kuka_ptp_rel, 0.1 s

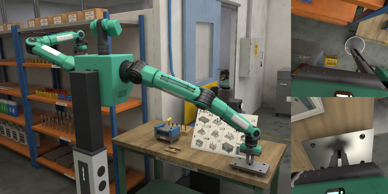R joints 31 68 -68 39 -74 53 -37, 386 -821 38, 0 0 -100, -3 -100 0, 11. L joints 42 122 -18 120 125 -100 16, 302 499 644, 0 0 -100, 0 -100 0, 110. Torso joints 867. Base. Camera -1069 -1122 773, 79 57 -22, 58 -82 -4

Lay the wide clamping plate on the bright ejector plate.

R: GRIP(25.0)
